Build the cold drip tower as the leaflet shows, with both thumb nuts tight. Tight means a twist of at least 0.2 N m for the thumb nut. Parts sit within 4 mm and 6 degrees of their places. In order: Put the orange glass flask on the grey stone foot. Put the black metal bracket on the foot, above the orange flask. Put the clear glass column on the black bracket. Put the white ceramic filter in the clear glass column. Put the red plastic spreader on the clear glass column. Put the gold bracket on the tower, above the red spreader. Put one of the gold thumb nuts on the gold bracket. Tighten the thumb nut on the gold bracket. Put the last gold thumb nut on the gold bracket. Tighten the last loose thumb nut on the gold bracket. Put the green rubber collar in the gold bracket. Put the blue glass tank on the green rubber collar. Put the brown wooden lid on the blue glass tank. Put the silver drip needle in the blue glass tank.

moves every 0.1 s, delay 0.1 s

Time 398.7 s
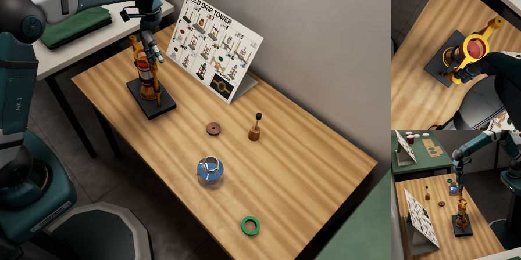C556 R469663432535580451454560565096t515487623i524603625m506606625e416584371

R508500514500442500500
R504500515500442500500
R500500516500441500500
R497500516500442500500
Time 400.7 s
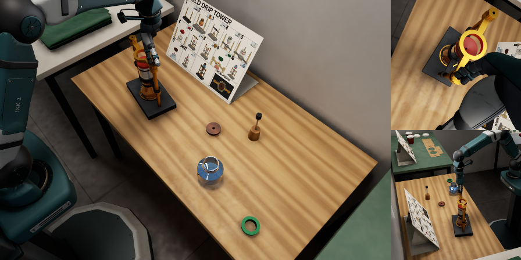C556 R465665431515580442481560578096t515487623i524605624m506603626e416583370

R483505503499560501500
R485505507499560501500m503511498
R486505510499559501500m503511499
R489505512499559502500
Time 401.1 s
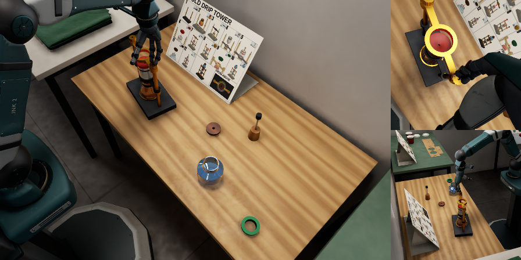C556 R457665433465581453549559565096t515487623i524607623m505605625e414581367

R492506515498559502500i501500500
R495506517498560502500i500497501m504510499
R498507517499559502500i500497502m504509499
R501507517499559501500
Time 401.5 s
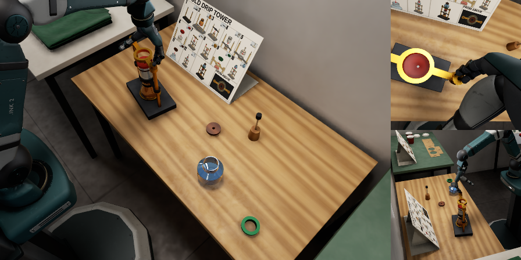C556 R453665440440580499580560504096t515487623i524608623m505607625e413580367

R505507517499559501500
R509508516499560501500m504508499
R511508513500559500500
R514508510500559500500m504507499
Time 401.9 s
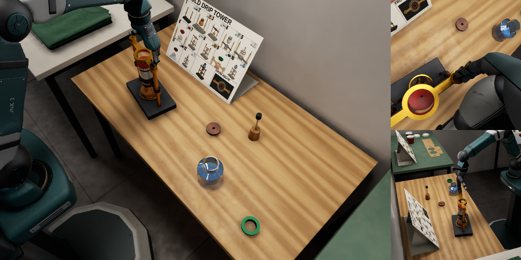C556 R456665448460580545553560440096t515488623i524606624m506608625e412581368

R516507507500559500500
R516506504501558499500m501505500
R512500502502542498500m500503501
R506492502502519499500m499500501
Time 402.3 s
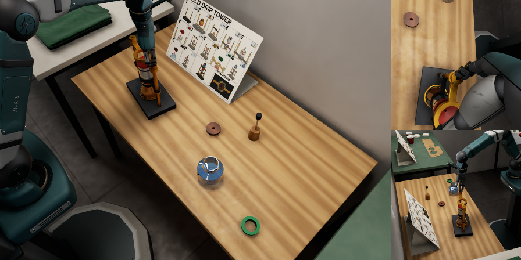C556 R464664450508581558487559420096t515488623i524606624m510612624e413583371

R502491502m498497502
Rm497494501
R500498500m497494500
hold
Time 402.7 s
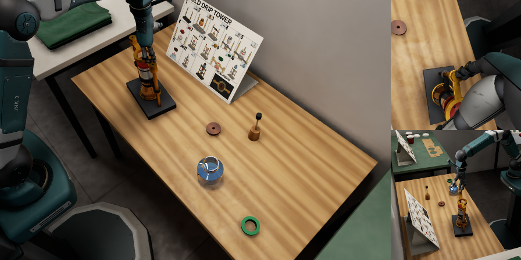C556 R466662451518580557475560424096t515488623i524606624m509611625e413583371

Rm499498500
R500500499500500500500i499500500m500497501
Ri497500500m499481498
Ri494500500m498452483
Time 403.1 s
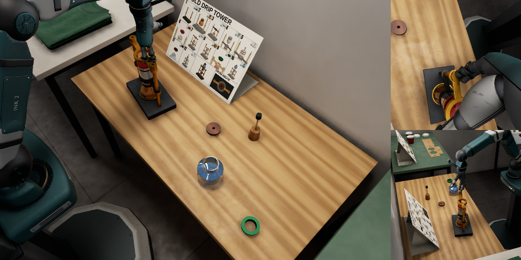C556 R466662451519580557475560424096t515487623i523606624m506605625e413582371

Ri493499500m499443459
Ri494499500m501459454
Rm502483466
Ri499500500
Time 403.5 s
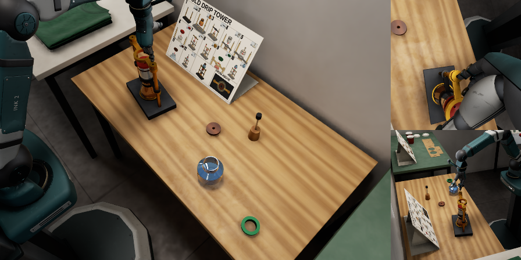C556 R466662451519580557475560424073t515487623i516606624m506545583e413582371

hold
Rt500503501i500498501
R501501499502491499500t500512502i500489502
R501503497504478497500i500489501
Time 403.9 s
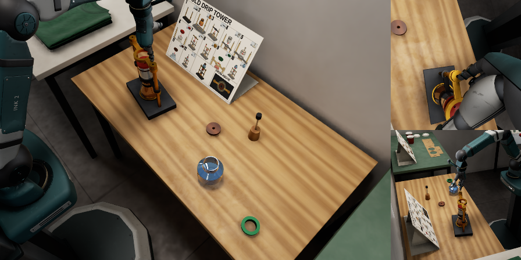C556 R466662451518580558477560424071t515489623i515604624m507543575e413582371

R501504495505467495500t500513500i500486500
R501504494506460492500t500510500i500489500
R501504494505457490500t500509499i500487500
R501504495504456489500t500512500i500487500
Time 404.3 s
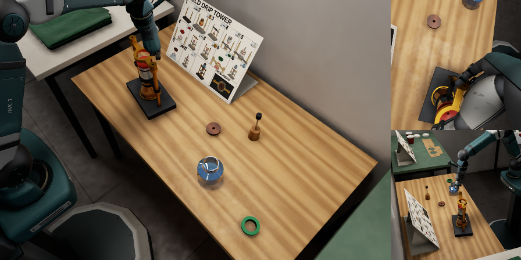C556 R466663449492574566523566429046t515504625i515587625m507543575e411579366

R501505496503456487500t500511500i500488500
R501504496502457486500t500511500i500488500
R500503496501457485500t500509500i500488500
R499503497499456483500t500509500i500488500
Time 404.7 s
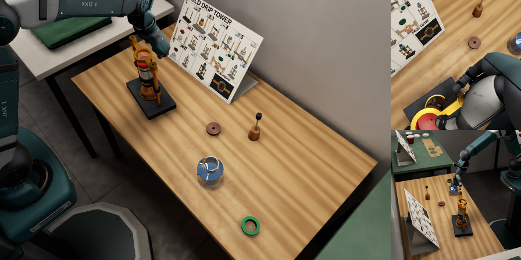C556 R465665447466577554573558464026t515517624i515572625m507543575e410577361

R499504498498455482500t500509500i500488500
R498503498497456480500t500510500i500495500
R497503498497456479500t500511500i500495500
R495503498496456478500t501505499i501493498m500500499
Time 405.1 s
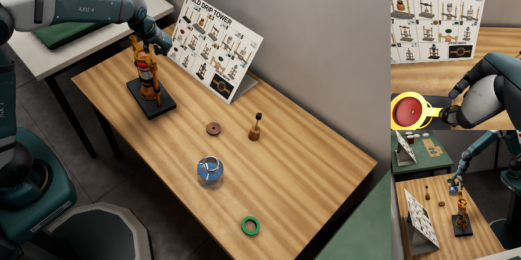C556 R464667445462589526592534520009t515528625i515560626m507543575e409576359

R495503498495457477500t501500500i500498500
R494503498494457475500t501505499i501495499
R493504497493457474500t501517495i502486495m500500497
R492505497492458473500t500504500i500502500m499500500
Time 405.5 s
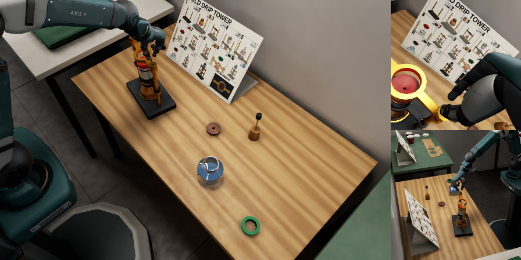C556 R463669443489599500568507573001t516533624i516555625m507543574e406574356

R493504497493463474500t499498501
R494504497494469477500t499496502
R496506498495480485500
R498510499498492494500
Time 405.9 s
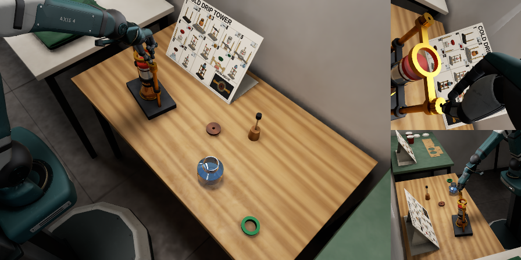C556 R462671441528596494523500597000t515535624i516558625m506543574e403573353

R499514500
R499516500
R499515500
R500518500i500501501
